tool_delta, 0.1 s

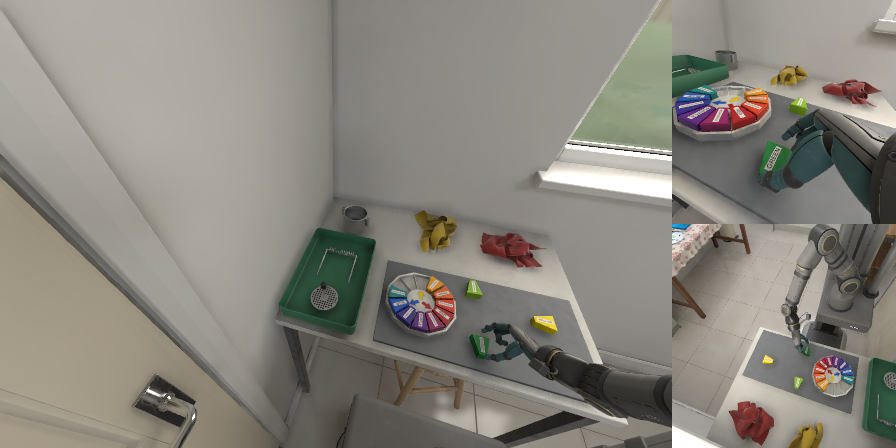R 376 653 263, -58 80 17, 28 0 96, 35, tips 13 7 104, 12 73 106, 5 37 62. Base. Camera 704, 0 69 73, 100 0 0

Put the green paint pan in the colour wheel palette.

R494500513500500500497t500503500i500499500m500500501 B500500500
